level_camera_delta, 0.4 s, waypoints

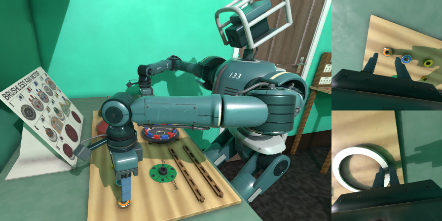R -102 403 1020, 1 100 0, -30 1 95, 14. L -87 361 368, 1 100 -1, -39 1 92, 48. Base. Camera 431, 2 38 93, 100 -5 0

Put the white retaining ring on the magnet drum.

R501492497500499501486 L500500500 B500500500
